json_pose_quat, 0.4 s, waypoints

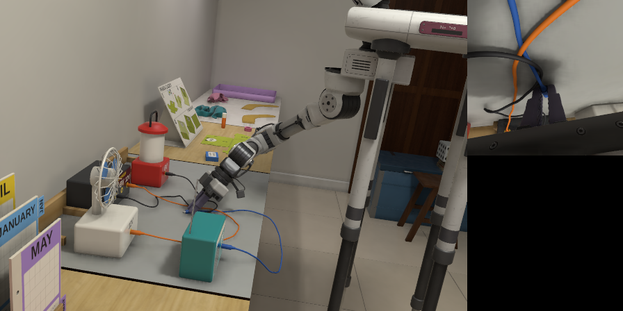R 582 326 796, 47 40 -78, -66 75 -1, 10. Base. Camera 38 1518 1367, 33 -90 -28, -92 -37 11
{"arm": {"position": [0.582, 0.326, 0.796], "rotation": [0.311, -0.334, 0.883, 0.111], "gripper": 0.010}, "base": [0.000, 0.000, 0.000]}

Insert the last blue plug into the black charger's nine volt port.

{"arm": {"position": [0.609, 0.333, 0.838], "rotation": [0.314, -0.297, 0.896, 0.099], "gripper": 0.000}}
